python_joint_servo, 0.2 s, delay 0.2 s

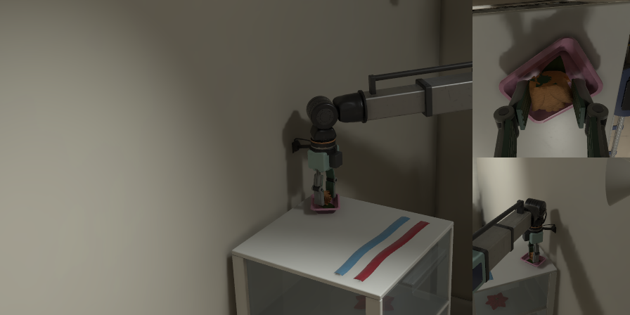R joints 47 87 131 131 0 -88 45, 539 -528 915, 0 0 -100, -100 4 1, 42. Torso joints 687. Camera 2010 374 1708, -73 -59 -36, -60 79 -7
arm.servo_j([0.823, 1.524, 0.131, 0.131, -0.002, -1.528, 0.785])
arm.gripper.move(0.042)
torso.move(0.687)

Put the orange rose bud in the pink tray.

arm.servo_j([0.823, 1.521, 0.131, 0.131, -0.002, -1.526, 0.785])
arm.gripper.move(0.049)
